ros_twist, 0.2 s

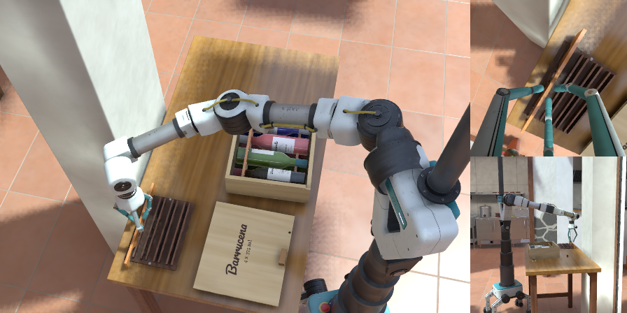R 682 -319 61, 0 0 -100, -91 41 0, 25, tips 0 -19 200, 16 10 200, -16 9 200. Base. Camera 480 450 1611, -8 -52 -85, -98 19 -3

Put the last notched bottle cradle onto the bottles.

twist: {linear: {x: -0.003, y: 0.000, z: -0.040}, angular: {x: 0.00, y: 0.00, z: 0.00}}
gripper: {position: 0.025}
thumb: {thumb_x: 0.000, thumb_y: 0.000, thumb_z: 0.000}
index: {index_x: 0.000, index_y: 0.000, index_z: 0.000}
middle: {middle_x: 0.000, middle_y: 0.000, middle_z: 0.000}
cmd_vel: {linear: {x: 0.000, y: 0.000}, angular: {z: 0.00}}
